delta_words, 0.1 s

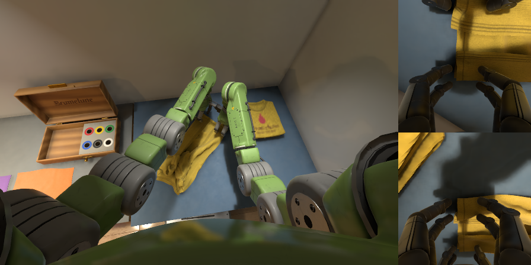R 124 749 407, -2 100 -3, -56 -4 -83, 47, tips 18 -32 147, 18 31 147, -18 32 147, -18 -32 147. L 14 749 484, -2 100 -3, -56 -4 -83, 47, tips 18 32 147, 18 -31 147, -18 -32 146, -18 31 147. Base. Head -6 63. Camera 781, 0 89 45, 100 0 0

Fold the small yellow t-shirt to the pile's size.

R left 1 down 8 near 1 tipaway 0 open 1t500500500i500500500 L left 1 down 9 tipaway 0 open 1t500500500i500500500r500500500 B500500500
